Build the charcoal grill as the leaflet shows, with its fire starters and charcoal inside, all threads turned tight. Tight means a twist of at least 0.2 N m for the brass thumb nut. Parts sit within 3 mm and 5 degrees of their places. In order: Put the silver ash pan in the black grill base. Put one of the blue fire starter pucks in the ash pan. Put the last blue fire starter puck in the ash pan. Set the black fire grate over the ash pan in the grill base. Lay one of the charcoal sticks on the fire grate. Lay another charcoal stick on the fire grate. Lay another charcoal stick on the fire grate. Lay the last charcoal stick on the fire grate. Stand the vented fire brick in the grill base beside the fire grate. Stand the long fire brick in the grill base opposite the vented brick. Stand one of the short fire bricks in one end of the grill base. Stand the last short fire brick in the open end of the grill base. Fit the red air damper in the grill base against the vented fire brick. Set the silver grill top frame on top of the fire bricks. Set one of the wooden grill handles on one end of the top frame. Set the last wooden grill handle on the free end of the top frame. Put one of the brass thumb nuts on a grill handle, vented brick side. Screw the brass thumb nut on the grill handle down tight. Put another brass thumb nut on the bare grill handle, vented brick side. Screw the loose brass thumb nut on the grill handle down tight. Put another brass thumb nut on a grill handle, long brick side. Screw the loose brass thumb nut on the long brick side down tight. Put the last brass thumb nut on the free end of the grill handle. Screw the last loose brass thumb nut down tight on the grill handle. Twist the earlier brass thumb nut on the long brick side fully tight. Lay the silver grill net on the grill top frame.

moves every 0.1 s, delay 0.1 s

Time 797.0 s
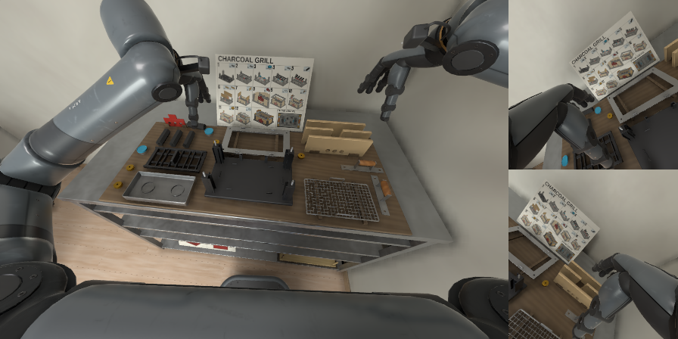C553 R571556347500600500501500600096t517487622i529606624m506607625r482607621e624529250 L458568351499600499499499400096t517513622i529394623m506393625r482393621e391566286 E502553

hold
B495500494
B484500482
B474501469
R502497494 L502497494 B474501467
B484500480
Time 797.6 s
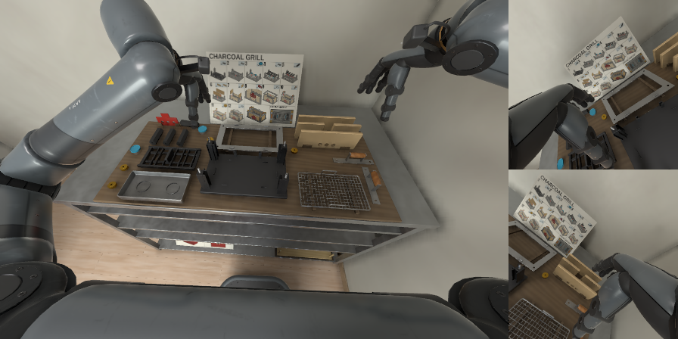C553 R571555347500600501501499600096t517487622i529606623m506607625r482607621e624529250 L459568351500600499499499400096t517513622i529394623m506393625r482393621e391566287 E502553

L500500501
R496504509
hold
hold
hold
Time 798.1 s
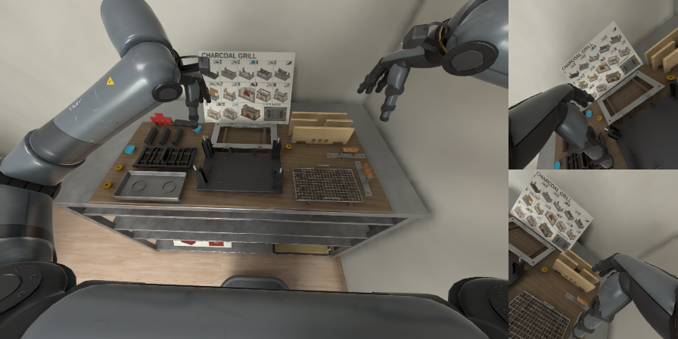C553 R571556346500600500501500600096t517487622i529606623m506607625r482607621e624529249 L459569351500600499499499400096t517513622i529394623m506393625r482393621e392566285 E502553

hold
hold
hold
hold
L494498497501504499500
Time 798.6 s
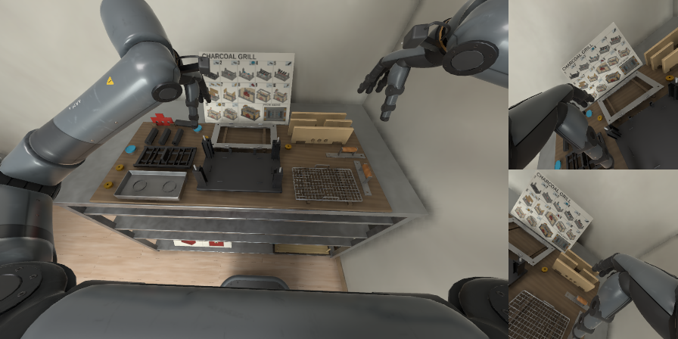C553 R571556346500600500501500600096t517487622i529606623m506607625r482607621e624529249 L459568351500600499499499400096t517513622i529394623m506393625r482393621e391566286 E502553

L487497494502508499500
L477496492503512498500
L471496491504515497500
L468496490504517497500
L468496490504517497500
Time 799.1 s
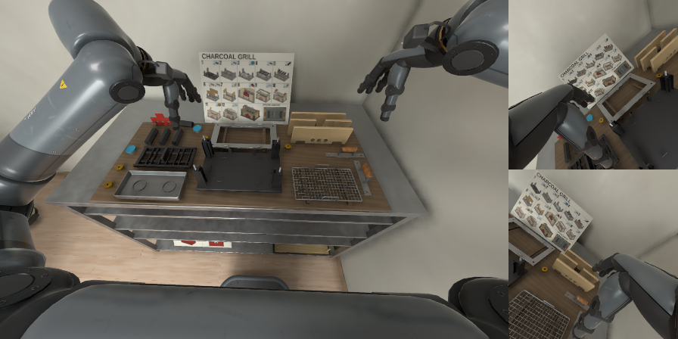C553 R571556347499600500501500600096t517487622i529606623m506607625r482607621e624529250 L447567347504600505476506403096t517513622i529394623m506393625r482393621e382569271 E502553

L468495490504517497500
L469495490504517497500
L468495491505517497500e501522480
L468496491504517497500e504521486
L468496491504517498500
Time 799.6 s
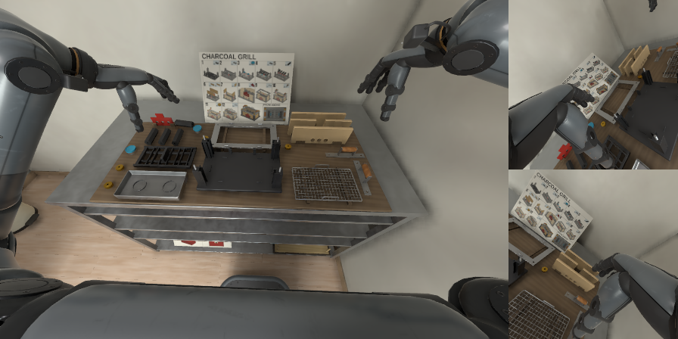C553 R571556347499600500501500600096t517487622i529606623m506607625r482607621e624529250 L430564342513599511448516416096t517513622i529394623m506393625r482393621e381580258 E502553

L468496491504517498500
L468496490504518498500
L469495490504518498500
L469495491504517498500
L469496491504517497500
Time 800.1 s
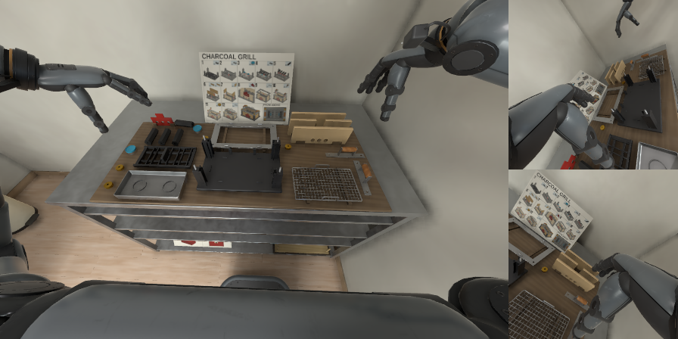C553 R571556347499600500501500600096t517487622i529606623m506607625r482607621e624529250 L414562336521597513425525439096t517513622i529394623m506393625r482393621e382584256 E502553

L469496492503517497500e494490498
L472497492503515498500e488481492
L479497494502511499500e489482492
L487498496502507499500e494488496
L495499498
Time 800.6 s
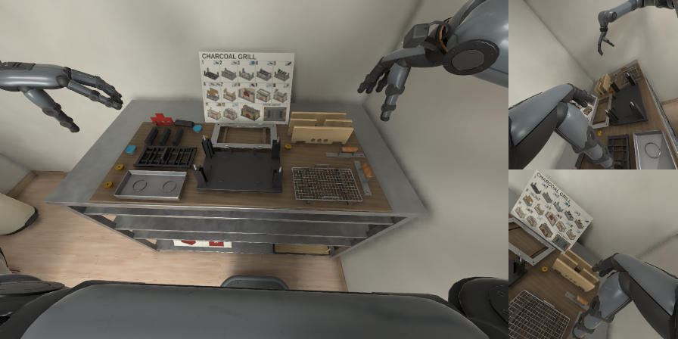C553 R571555347500600501501499600096t517487622i529606623m506607625r482607621e624529250 L402560332529595513414531461096t517513622i529394623m506393625r482393621e379578254 E502553

L499500500
hold
hold
hold
R500500499500499500500
R500502499499497500500
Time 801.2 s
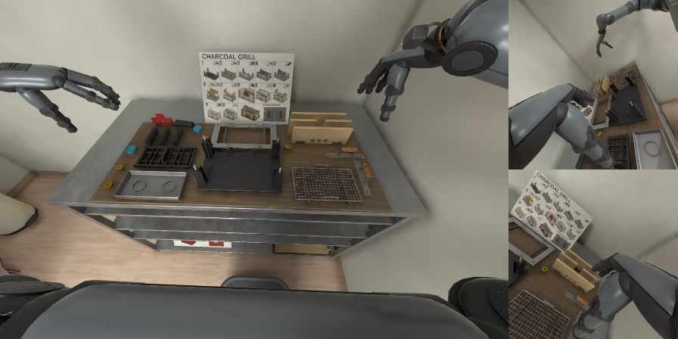C553 R571556346500600500501500600096t517487622i529606623m506607625r482607621e624529250 L401560332529595513413531461096t517513622i529394623m506393625r482393621e378578253 E502553

R499504498497493500500e501505502
R499506497496490500500e502509503
R499509496495487501500e502510502
R499510495495484502500e502510501
R500509493496481502500e503513499
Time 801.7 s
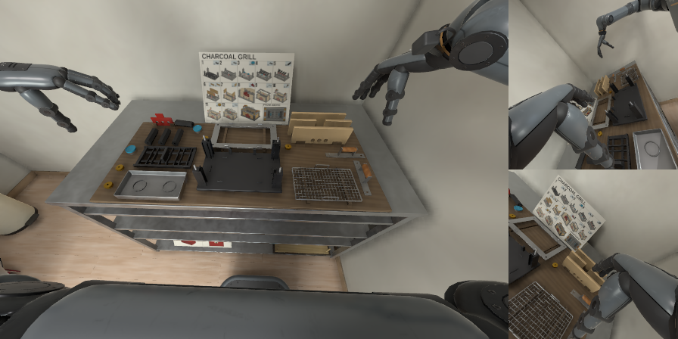C553 R570559344499600493480507598096t517487622i529606623m506607625r482607621e625532250 L401560332529595513413531461096t517513622i529394623m506393625r482393621e378578253 E502553

R502508492497479503500e504516497
R503508492499478505500e504517495
R505507491501477507500e504518492
R508505491503477507500e503517492
R511502491505479508500e503517490
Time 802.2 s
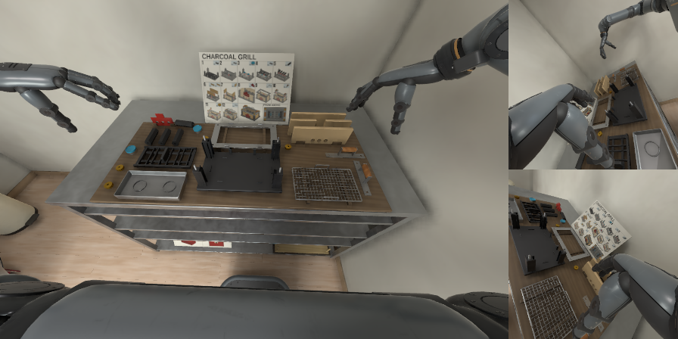C553 R573563340492599493439501579096t517487622i529606623m506607625r482607621e627541247 L401560332529595513413531461096t517513622i529394623m506393625r482393621e378578253 E502553

R513500491507481508500e503516486
R515498491509483508500e502513485
R515497491511485507500e502512485 L500500499
R515495492511487506500e501509484 Le500497498
R515495493511490505500e501505485 Le499498498
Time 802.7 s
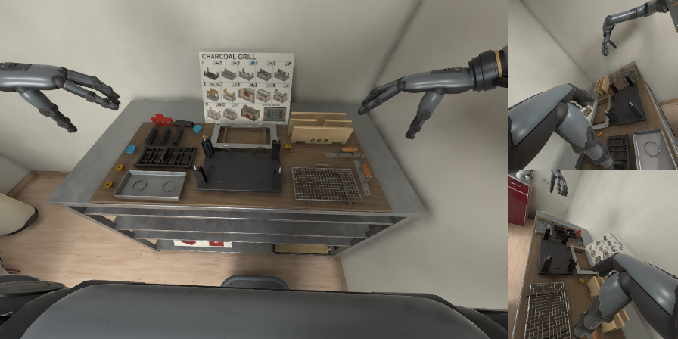C553 R579563336480598506422480559096t517487622i529606623m506607625r482607621e628550239 L401561332528595513413531461096t517513622i529394623m506393625r482393621e378578253 E502553

R514496494509493504500e500505487 Le499502500
R511495496508495503500e500503490
R507497497505497502500e500501493
R504499498502498501500e500500497
Re500500500
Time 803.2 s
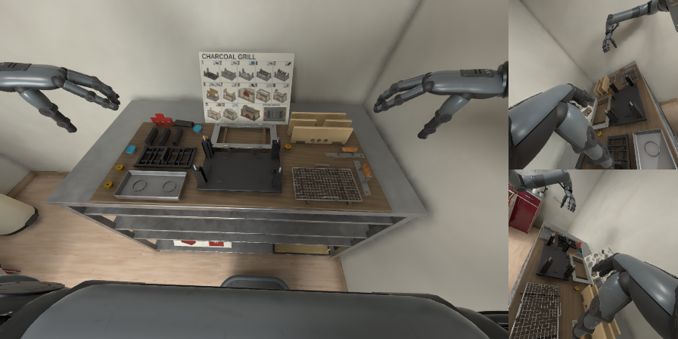C553 R584560334473595516418469549096t517487622i529606623m506607625r482607621e628551235 L401560332528595513413531461096t517513622i529394623m506393625r482393621e378577253 E502553

R500499501500500500500
hold
hold
E499496
E496483
E492469
